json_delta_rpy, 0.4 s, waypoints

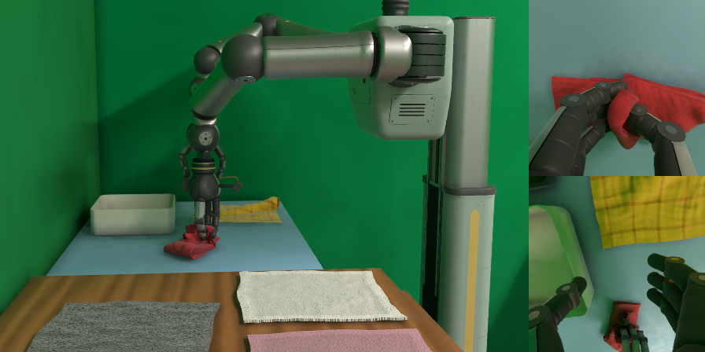R 513 -291 150, 0 1 -100, -100 7 0, 71, tips 0 -45 145, 23 43 147, 0 43 147, -23 44 146. L 510 -33 40, 0 1 -100, 26 97 1, 5, tips 0 10 145, 23 2 145, 0 -13 148, -23 -1 145. Base. Camera 502 1581 425, -9 -98 -15, -100 9 0

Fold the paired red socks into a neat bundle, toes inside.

{"right": {"position": {"x": 0.0, "y": 0.1, "z": 0.0}, "rotation": {"roll": 0.4, "pitch": 0.0, "yaw": 0.5}, "thumb": {"thumb_x": 0.0, "thumb_y": -0.1, "thumb_z": 0.3}, "index": {"index_x": 0.0, "index_y": 0.4, "index_z": 0.0}, "middle": {"middle_x": 0.0, "middle_y": 0.6, "middle_z": -0.1}, "ring": {"ring_x": 0.0, "ring_y": -0.1, "ring_z": 0.0}}, "left": {"position": {"x": 2.3, "y": 1.1, "z": 0.2}, "grip": 0.00, "thumb": {"thumb_x": 0.0, "thumb_y": -19.8, "thumb_z": -10.8}, "index": {"index_x": 0.0, "index_y": 7.0, "index_z": -3.8}, "middle": {"middle_x": 0.0, "middle_y": 15.4, "middle_z": -6.2}, "ring": {"ring_x": 0.0, "ring_y": 6.6, "ring_z": -3.1}}, "base": {"forward": 0.6, "left": 0.0, "turn_left": 0.0}}
